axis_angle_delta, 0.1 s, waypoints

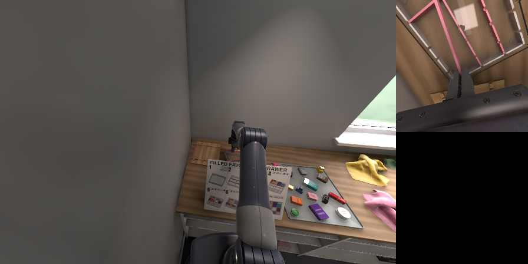R 692 -114 88, 0 1 -100, -99 14 0, 3. Base. Camera 27 152 825, 77 -1 -64, -1 -100 0

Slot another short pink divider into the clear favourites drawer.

position: -1.0 -3.0 0.0; rotation: -0.02 0.00 -1.00 26.0; gripper: 0.0
base: 0.1 0.1 0.0
